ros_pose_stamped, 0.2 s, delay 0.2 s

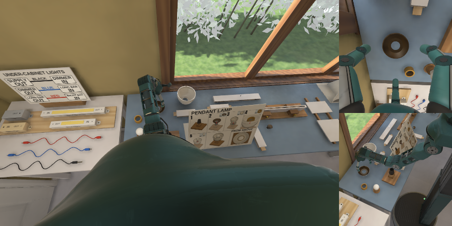R 597 -70 936, 0 0 -100, -79 61 0, 123, tips 0 -70 153, 60 35 153, -60 35 153. Base. Camera 92 -18 1682, 45 -13 -89, -28 -96 0
pose: {position: {x: 0.5974, y: -0.0701, z: 0.9361}, orientation: {x: 0.441, y: -0.897, z: 0.001, w: 0.002}}
gripper: {position: 0.1235}
thumb: {thumb_x: 0.0000, thumb_y: -0.0705, thumb_z: 0.1526}
index: {index_x: 0.0605, index_y: 0.0349, index_z: 0.1528}
middle: {middle_x: -0.0605, middle_y: 0.0349, middle_z: 0.1528}
base: {forward: 0.0000, left: 0.0000, turn_left: 0.000}

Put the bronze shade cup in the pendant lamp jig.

pose: {position: {x: 0.5962, y: -0.0700, z: 0.8894}, orientation: {x: 0.441, y: -0.897, z: 0.000, w: 0.002}}
gripper: {position: 0.1238}
thumb: {thumb_x: 0.0000, thumb_y: -0.0708, thumb_z: 0.1524}
index: {index_x: 0.0608, index_y: 0.0351, index_z: 0.1528}
middle: {middle_x: -0.0608, middle_y: 0.0351, middle_z: 0.1528}
